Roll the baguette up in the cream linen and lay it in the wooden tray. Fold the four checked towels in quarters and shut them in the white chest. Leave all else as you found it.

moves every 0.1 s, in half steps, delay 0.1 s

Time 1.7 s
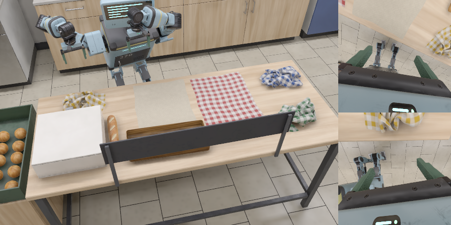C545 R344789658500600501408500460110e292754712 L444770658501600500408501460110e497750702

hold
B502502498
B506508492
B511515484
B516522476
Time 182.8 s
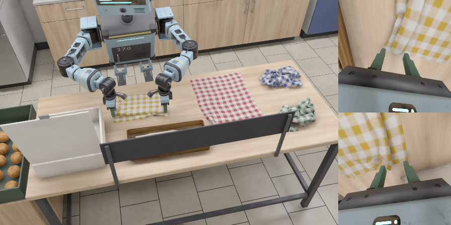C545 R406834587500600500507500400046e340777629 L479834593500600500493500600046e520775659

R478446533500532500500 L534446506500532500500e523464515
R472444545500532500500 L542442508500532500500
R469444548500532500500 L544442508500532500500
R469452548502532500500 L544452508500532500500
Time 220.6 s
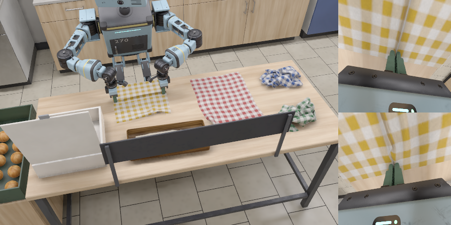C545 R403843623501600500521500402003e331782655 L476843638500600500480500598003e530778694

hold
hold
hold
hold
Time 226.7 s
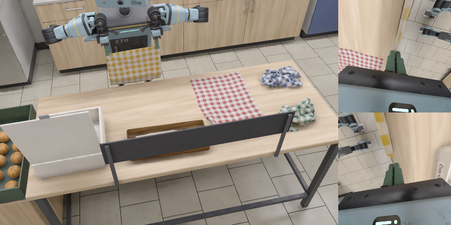C545 R394783664503599486519486403003e317747666 L468783678502599486481514597003e539746711

R508464456494500498500e510484503 L508464456494500498500
R511456449494500498500e512480503 L509456448494500500500
R509460452492500498500 L508460454492500500500
R508470464492500500500 L508470464492500498500
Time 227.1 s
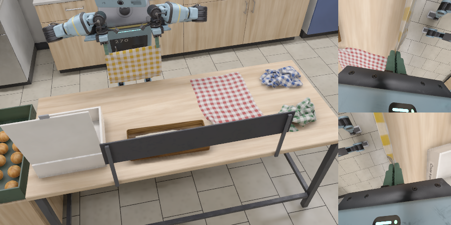C545 R396775654504598482519482404003e319744666 L470775669503598482481518597003e537744710

R505484482 L505484480
hold
hold
hold
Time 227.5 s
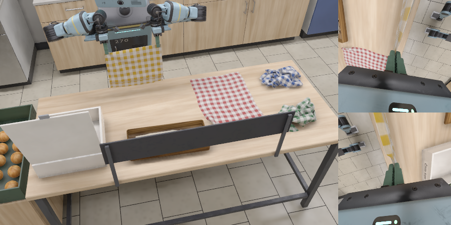C545 R397772651504598480519480404003e321743666 L471772665504598480481520596003e535743709

hold
B503500500
B514500500
B530500501
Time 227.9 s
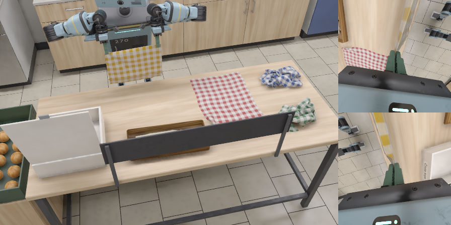C545 R397772650504598479519479404003e321743665 L471772665504598480481521596003e536743708

R501504488 B541500501
B542500501
B533500501
B516500500
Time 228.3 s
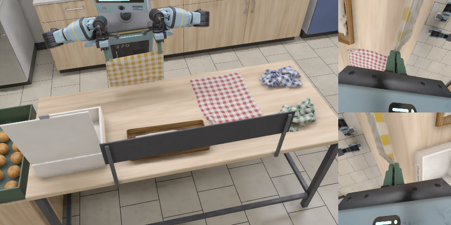C545 R401773632504598480519480404003e324743650 L475773647504598480481520596003e539743694

hold
hold
R500498504
hold
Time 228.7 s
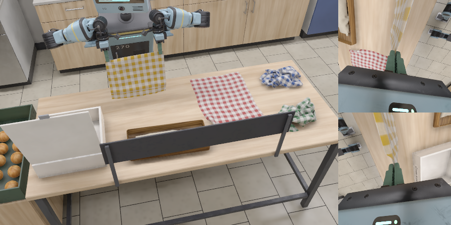C545 R401772632504598480519479404003e324743646 L475772647504598480481521596003e539743690

hold
hold
hold
hold
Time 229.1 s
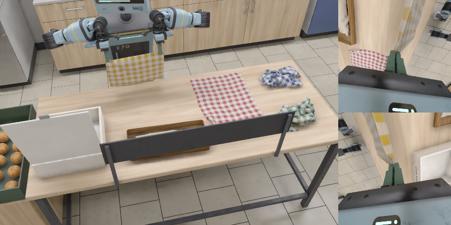C545 R401772632504598480519479404003e325743646 L475772646504598480481521596003e539743690

hold
R500500498 L500500498
R500500492498500500500 L502500492498500500500
R503500484494500500500 L503500484494500500500
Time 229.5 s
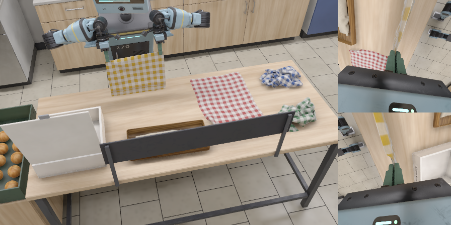C545 R401772631504598480519479404003e325743646 L475772646504598480481521596003e539743690

R506500470494500498500 L506500470494500498500
R508500458494500498500 L508500458494500498500
R511500445494500500500 L511500447494500500500
R514498435492500500500 L513498437492500500500
